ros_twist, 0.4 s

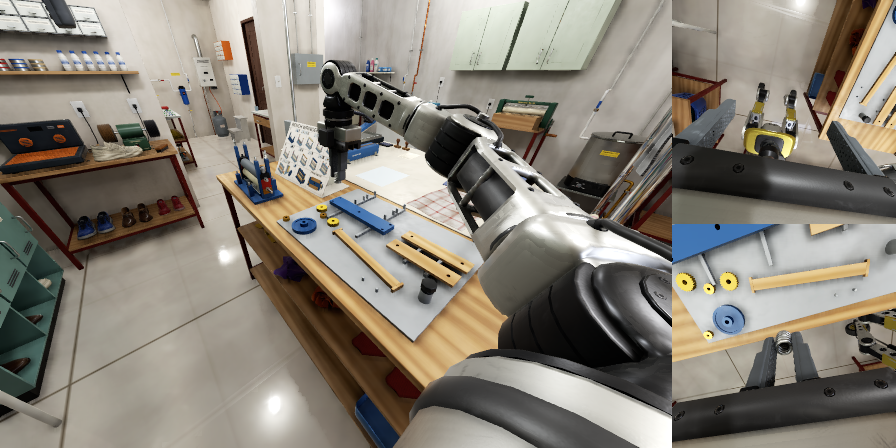R 529 -418 272, 0 0 -100, -100 5 0, 20. L 402 16 532, 0 0 -100, 0 -100 0, 110. Base. Head -40 34. Camera 107 -57 493, 63 -53 -56, -64 -77 0

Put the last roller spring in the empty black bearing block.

right_twist: {linear: {x: 0.000, y: 0.000, z: 0.000}, angular: {x: 0.00, y: 0.00, z: 0.00}}
right_gripper: {position: 0.016}
left_twist: {linear: {x: 0.000, y: 0.000, z: 0.000}, angular: {x: 0.00, y: 0.00, z: 0.00}}
left_gripper: {position: 0.110}
cmd_vel: {linear: {x: 0.244, y: 0.000}, angular: {z: 0.000}}
head: {pan: 0.00, tilt: 0.00}
